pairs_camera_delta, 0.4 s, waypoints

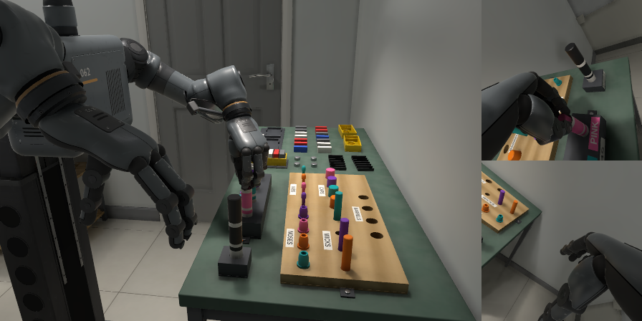R -118 65 411, 3 94 34, 99 3 -17, 96, tips 17 -13 122, 29 106 123, 6 107 125, -18 107 121. L 10 45 786, 3 94 33, -47 -28 84, 6, tips 17 -34 123, 24 -58 124, 6 -56 125, -14 -42 56. Base. Camera 412, -3 -94 -34

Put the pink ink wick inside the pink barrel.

R: position x=+0 y=+0 z=+0 | L: position x=+0 y=-5 z=-2 rotation rx=+0.1 ry=-0.1 rz=+0.1 grip=+4 thumb thumb_x=+0 thumb_y=+2 thumb_z=+0 index index_x=+0 index_y=-3 index_z=+0 middle middle_x=+0 middle_y=-2 middle_z=+0 ring ring_x=+0 ring_y=+1 ring_z=+0 | base forward=+0 left=+0 turn_left=+0.0
